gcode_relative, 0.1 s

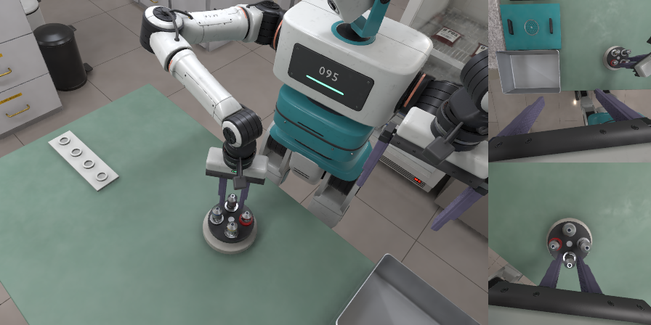R 423 -46 79, 1 0 -100, 48 -88 1, 36. L 372 260 333, 0 0 -100, 0 -100 0, 128. Base. Camera 830 198 824, -55 -31 -78, -59 80 10

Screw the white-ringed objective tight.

T1 G91 G1 X0.0 Y0.0 Z0.0 A0.0 B0.0 C0.0 S2.1
